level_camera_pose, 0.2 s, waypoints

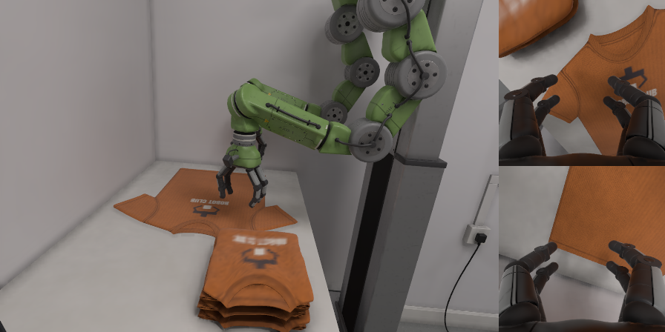R 17 338 1120, 0 100 0, -93 0 -37, 77, tips 18 -45 147, 18 48 147, -18 48 147, -18 -48 147. L -1 339 740, 0 100 0, -88 0 48, 75, tips 18 46 147, 18 -44 147, -18 -44 147, -18 44 147. Base. Camera 435, 2 32 95, 100 -7 0
R504585530500600500407500463077t500500500i500500500m500500500r500500500 L500585435500600500412500548075t500500500i500500500m500500500r500500500 B500500500

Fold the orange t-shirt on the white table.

R504588532500600500403500475068t500505500i500494500m500494500r500506500 L499588435500600500407500537067t500495500i500503500m500503500r500497500
